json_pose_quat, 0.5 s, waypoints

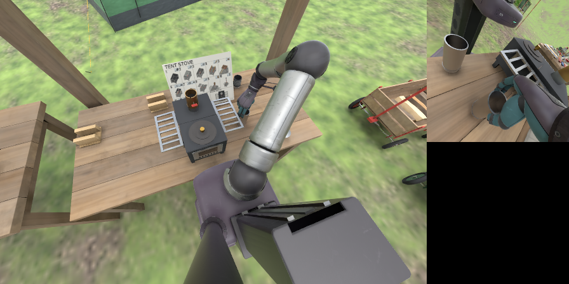R 437 -210 125, 0 0 -100, -51 86 0, 50, tips 15 14 124, 24 78 126, 6 79 125, -10 41 57, -21 40 52. Base. Camera 1 132 803, 41 -14 -90, -32 -95 0
{"arm": {"position": [0.437, -0.210, 0.125], "rotation": [0.001, -0.266, 0.964, 0.000], "gripper": 0.050, "thumb": [0.015, 0.014, 0.124], "index": [0.024, 0.078, 0.126], "middle": [0.006, 0.079, 0.125], "ring": [-0.010, 0.041, 0.057], "little": [-0.021, 0.040, 0.052]}, "base": [0.000, 0.000, 0.000]}

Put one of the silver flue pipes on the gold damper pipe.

{"arm": {"position": [0.438, -0.205, 0.202], "gripper": 0.035, "thumb": [0.017, 0.043, 0.117], "index": [0.022, 0.063, 0.123], "middle": [0.006, 0.063, 0.121], "ring": [-0.010, 0.042, 0.056], "little": [-0.022, 0.042, 0.051]}}
